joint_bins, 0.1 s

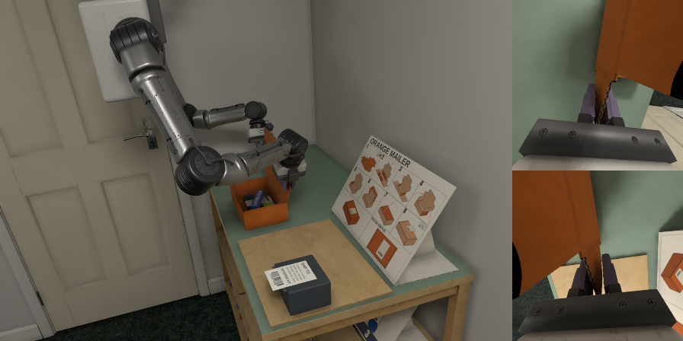R joints 13 37 -33 97 59 -79 -62, 421 -232 162, -3 38 -93, 100 1 -3, 17. L joints 12 12 -32 97 36 -89 -54, 416 63 162, -1 -37 -93, -100 -1 2, 11. Torso joints 672. Base. Camera 106 -1311 727, 18 89 -41, 97 -24 -10

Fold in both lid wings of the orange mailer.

128 128 128 128 128 128 128 0 128 128 128 128 128 128 128 0 128 128 128 128
